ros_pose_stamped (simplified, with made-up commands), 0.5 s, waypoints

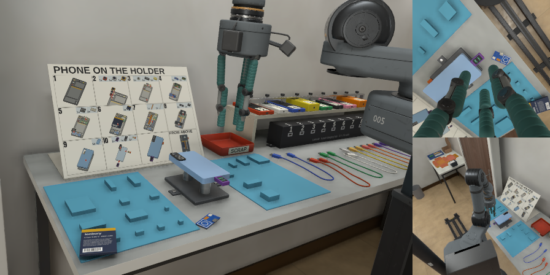R 344 -220 206, 1 -1 -100, -27 96 -1, 33. Base. Camera 647 439 390, -34 -89 -30, -94 32 10
pose: {position: {x: 0.3440, y: -0.2197, z: 0.2056}, orientation: {x: -0.135, y: 0.991, z: -0.003, w: 0.003}}
gripper: {position: 0.0328}
base: {forward: 0.0000, left: 0.0000, turn_left: 0.000}

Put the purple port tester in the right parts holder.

pose: {position: {x: 0.3431, y: -0.2188, z: 0.1024}, orientation: {x: -0.135, y: 0.991, z: 0.000, w: 0.003}}
base: {forward: -0.0002, left: 0.0000, turn_left: 0.000}
